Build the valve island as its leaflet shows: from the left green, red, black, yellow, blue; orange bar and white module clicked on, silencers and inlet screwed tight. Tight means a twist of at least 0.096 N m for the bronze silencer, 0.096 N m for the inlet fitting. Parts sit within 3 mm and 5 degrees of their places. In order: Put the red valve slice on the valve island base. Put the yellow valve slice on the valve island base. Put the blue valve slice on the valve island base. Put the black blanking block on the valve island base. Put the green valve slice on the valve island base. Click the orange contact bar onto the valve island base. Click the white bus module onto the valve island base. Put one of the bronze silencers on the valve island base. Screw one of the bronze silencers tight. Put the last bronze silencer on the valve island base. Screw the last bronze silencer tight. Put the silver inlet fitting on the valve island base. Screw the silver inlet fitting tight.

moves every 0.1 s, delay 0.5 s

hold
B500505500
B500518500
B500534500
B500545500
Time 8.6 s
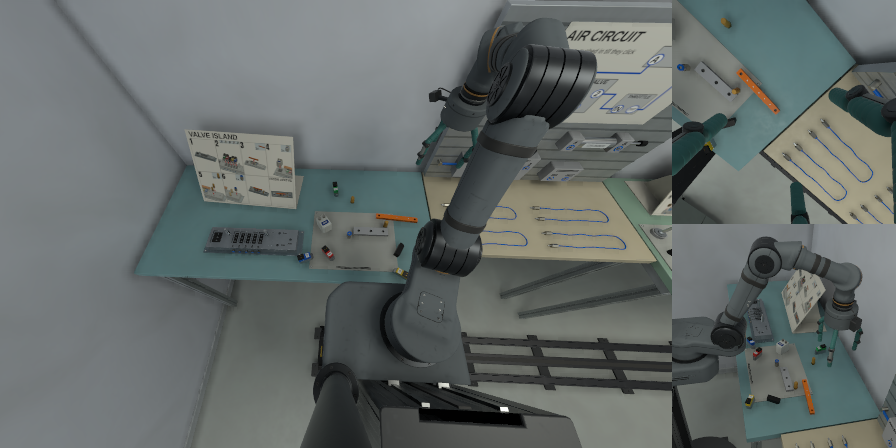C560 R578630385497600504507496600128e565544326

B500547500
B500540500
B500527500
hold
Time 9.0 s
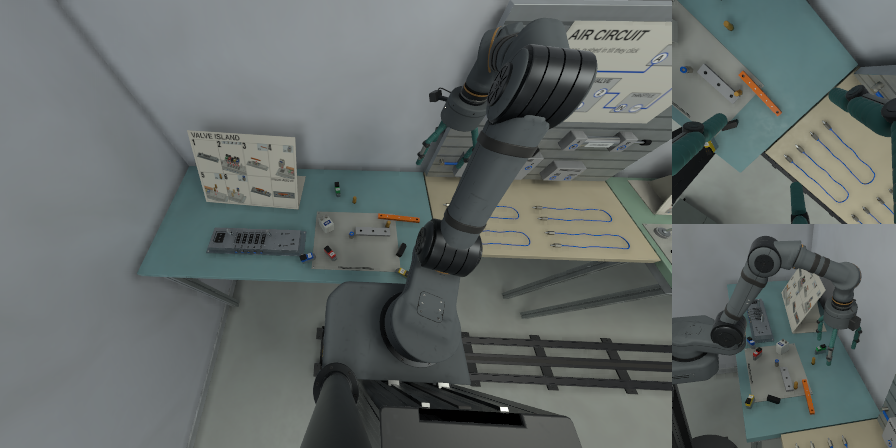C560 R577630385496600504507496600128e565544326

hold
B500500500
R501502500
R496505500e500506500
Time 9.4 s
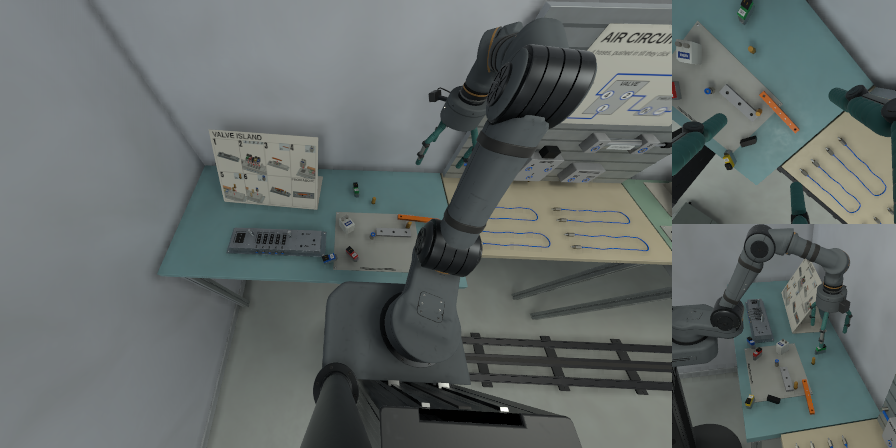C560 R578629385497600504507496600128e568544326

R497511500e499512500
R502517500e499517500
R502522500e500520500
R499526500e501522501
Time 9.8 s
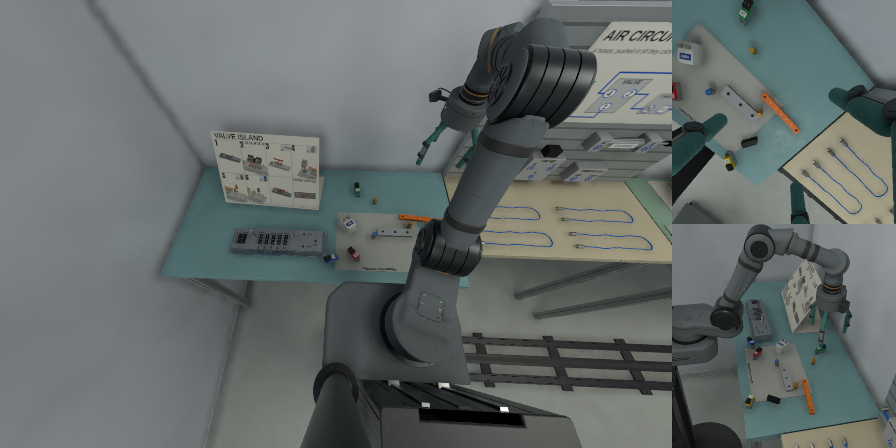C560 R577630385496600504507496600128e564544326

R499525500e500521501
R500521500e500520500
R500520500e500520500
R500518500e500520500
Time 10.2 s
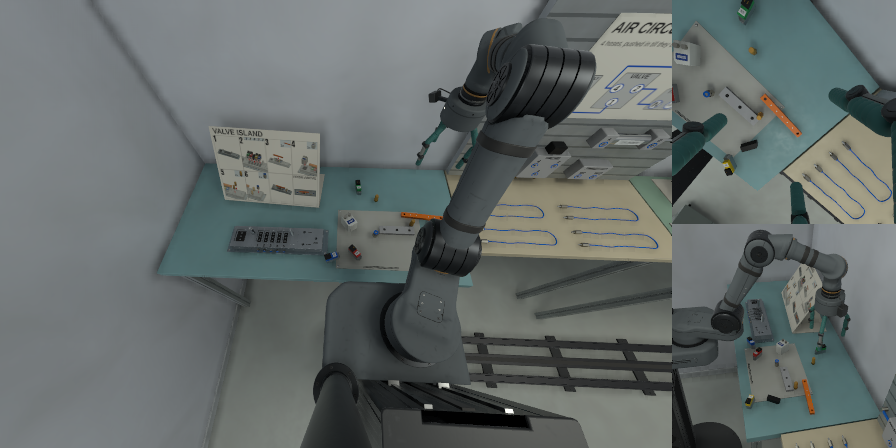C560 R578630385497600504507496600128e565543326

R500519500e500520500
R500520500e500520500
R500521500e500520500
R500519500e500520500
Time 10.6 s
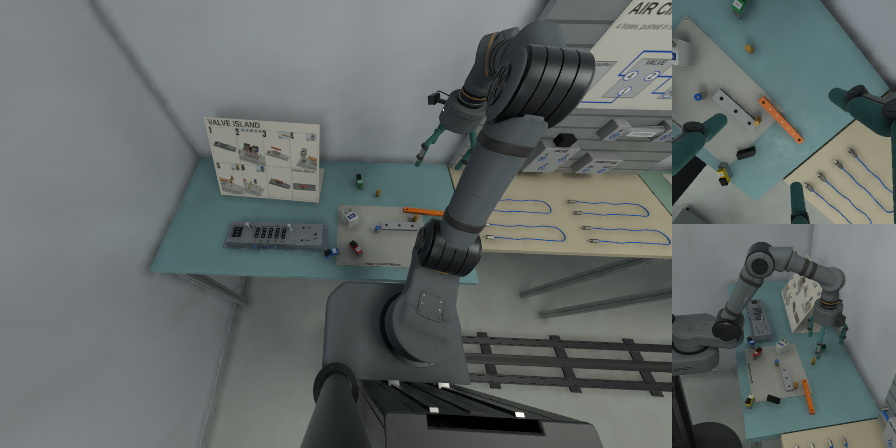C560 R578631385497600504507496600128e565543327

R500520500e500520500
R500520500e500520500
R500520500e500520500
R500519500e500520500
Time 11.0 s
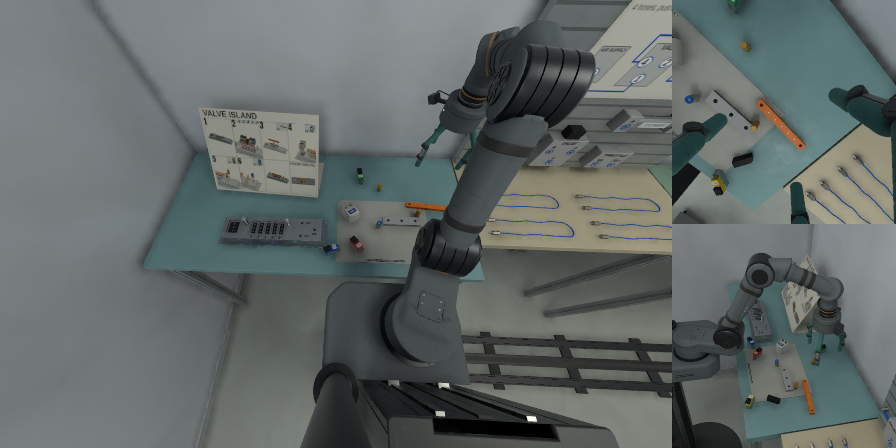C560 R578631385497600504507496600128e565543327

R500519500e500520500
R500519500e500520500
R500517500e500520499
R500512500e500518498
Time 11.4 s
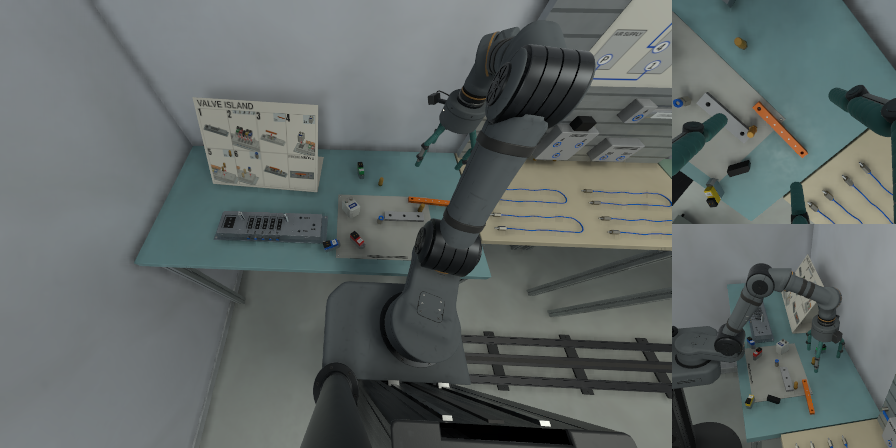C560 R578631385497600504507496600128e565543327

R500506500
hold
hold
hold
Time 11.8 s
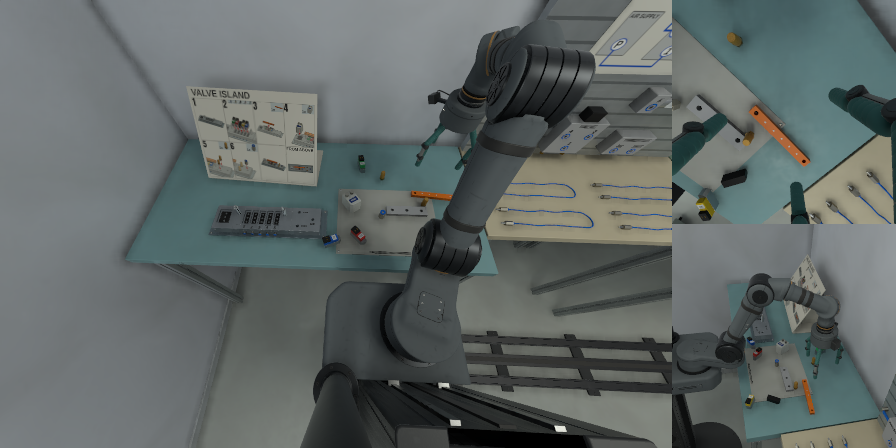C560 R578631385497600504507496600128e565543327

hold
R499500499501499499492
R492499493504494498500
R482499485508487496479
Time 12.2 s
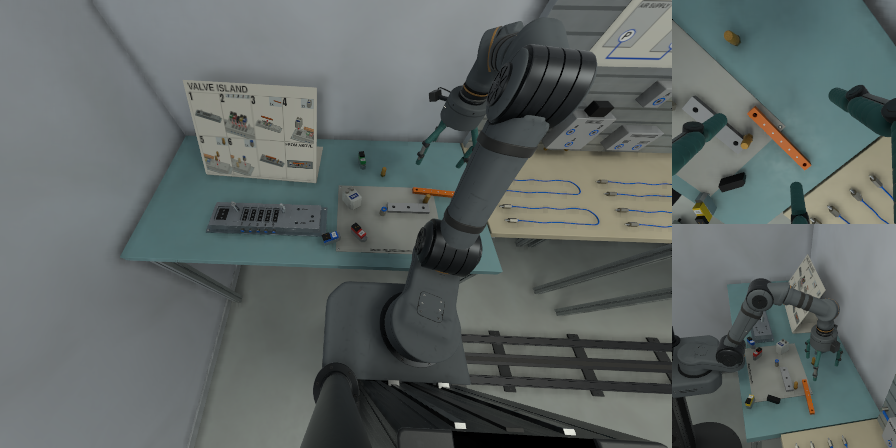C560 R578629385497600504507496600128e565544326

R472498476512478493500
R466497470514469491477
R463498467510462490500
R463500466504458489478
